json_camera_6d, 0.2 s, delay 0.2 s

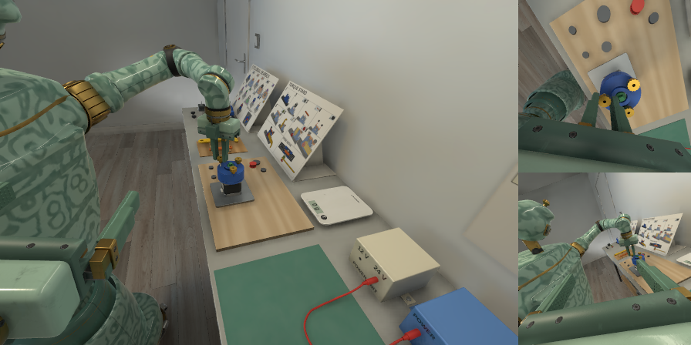R -197 29 242, -11 -49 87, 98 9 18, 110. L -117 -49 711, -4 83 55, 93 23 -28, 21. Camera 1322, 5 -83 -55
{"right": {"position": [-0.197, 0.029, 0.242], "rotation": [0.163, -0.869, -0.467, 0.980, 0.089, 0.178], "gripper": 0.110}, "left": {"position": [-0.117, -0.049, 0.711], "rotation": [0.360, -0.505, 0.784, 0.932, 0.232, -0.278], "gripper": 0.021}}

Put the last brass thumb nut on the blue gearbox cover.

{"right": {"position": [-0.197, 0.029, 0.242], "rotation": [0.163, -0.869, -0.467, 0.980, 0.088, 0.178], "gripper": 0.110}, "left": {"position": [-0.117, -0.042, 0.715], "rotation": [0.361, -0.505, 0.784, 0.932, 0.232, -0.279], "gripper": 0.010}}
